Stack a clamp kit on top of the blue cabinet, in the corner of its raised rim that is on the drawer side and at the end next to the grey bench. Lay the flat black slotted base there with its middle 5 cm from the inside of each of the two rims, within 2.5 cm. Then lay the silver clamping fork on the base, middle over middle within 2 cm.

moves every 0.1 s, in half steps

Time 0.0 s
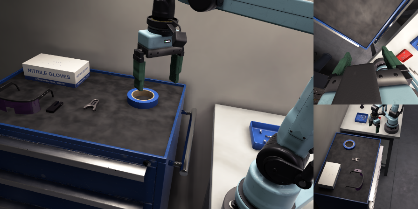C531 R506571395500600500584500554094

R500500500500500500490
R491504504500498500500
R478508510503496501500
R457514521505490502500
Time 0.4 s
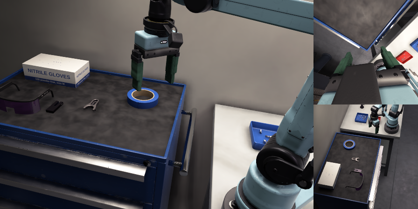C531 R503572396499600501583500556084

R436522528507486506500
R417528536509480507500
R409532541512476508500
R405532542513472512500
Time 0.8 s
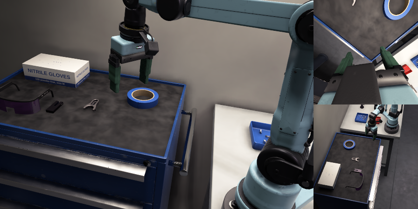C531 R486578404494600507574500568084

R405532542512470515500
R405532542512468515500
R405534542512468515500
R403534543513468517500
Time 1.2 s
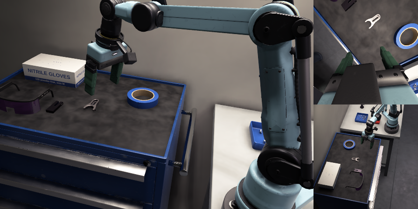C531 R466585413482597513557500582084

R403536543511468517500
R405536542509468518500
R407536542508470516500
R409538541506472515500
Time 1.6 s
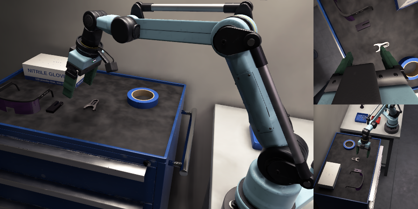C531 R446593421468594513537500593084

R410540540506474515500
R418540537505478513500
R430538531502484512500
R447532524501488508500
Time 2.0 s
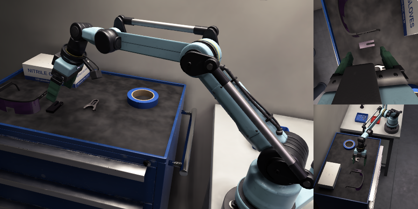C531 R430601428458590510523500597084

R464524518
R480514510501498502500
hold
hold
R500502500
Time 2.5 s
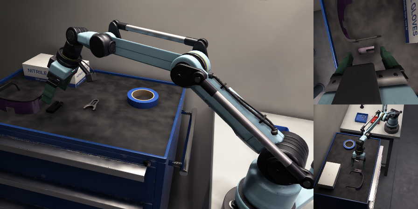C531 R427604430457590509521500598084

R494512502
R490526502
R488538502
R490542502
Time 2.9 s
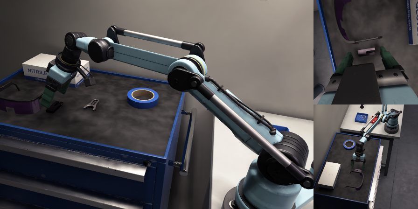C531 R425609430457590509521500598084

R494536500
R497526499
R498514501
hold
